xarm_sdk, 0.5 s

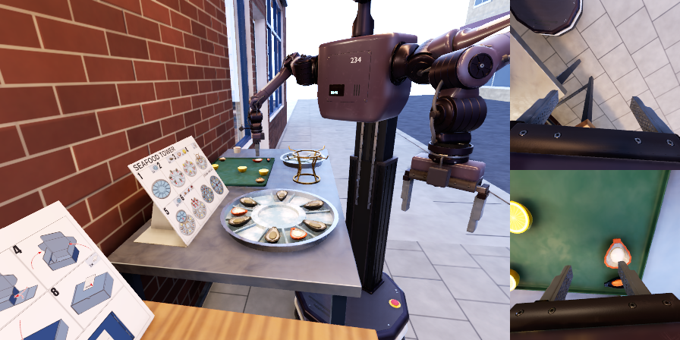R 36 -619 78, 0 0 -100, -65 -76 0, 69. L 380 389 197, 0 0 -100, 0 100 0, 110. Base. Camera 973 535 482, -59 -74 -33, -77 63 -5
right.set_servo_cartesian([36.4, -618.5, 77.9, -179.9, -0.1, -40.3])
right.set_gripper_position(534)
left.set_servo_cartesian([379.8, 388.6, 197.2, -180.0, -0.1, 180.0])
left.set_gripper_position(850)
base.move(0.0, 0.0, 0.0)

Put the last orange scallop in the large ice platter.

right.set_servo_cartesian([3.9, -648.3, 78.4, -180.1, -0.1, -39.7])
left.set_servo_cartesian([380.0, 388.6, 197.1, -179.9, -0.1, 180.0])
base.move(0.0, 0.1, 0.0)
